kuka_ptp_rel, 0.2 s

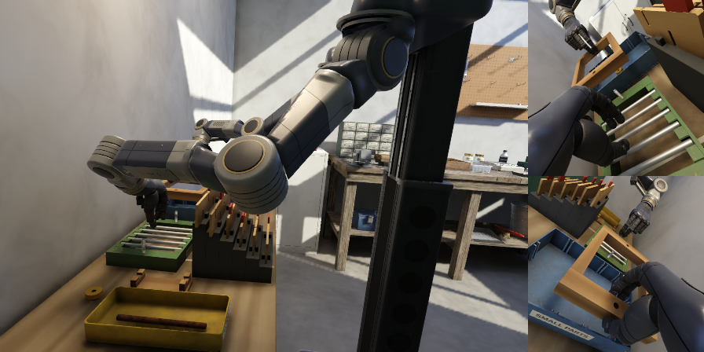R joints 9 58 45 36 6 -112 -117, 558 -255 120, 0 22 -98, -2 98 22, 25, tips 15 26 124, 24 66 126, 7 66 125, -10 43 56, -22 42 51. L joints 35 52 -68 58 95 -73 -82, 536 104 92, 1 -21 -98, -3 98 -21, 22, tips 15 -28 125, 24 -65 126, 7 -66 126, -10 -41 65, -21 -40 59. Torso joints 655. Base. Camera 209 765 369, 9 -97 -21, -99 -10 7

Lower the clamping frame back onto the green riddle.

R: PTP_REL {A1 -5.47, A2 -2.69, A3 0.99, A4 5.72, A5 1.72, A6 -0.29, A7 2.53}
R: GRIP(9.8)
L: PTP_REL {A1 1.37, A2 2.16, A3 0.74, A4 3.43, A5 -0.47, A6 -2.46, A7 3.83}
L: GRIP(43.2)
L: SET_thumb({thumb_x 0.4, thumb_y 2.8, thumb_z -0.4})
L: SET_index({index_x 0.0, index_y -3.5, index_z 0.0})
L: SET_middle({middle_x 0.0, middle_y -3.5, middle_z 0.0})
L: SET_ring({ring_x 0.0, ring_y 0.9, ring_z -0.2})
L: SET_little({little_x -0.5, little_y 1.1, little_z 0.8})
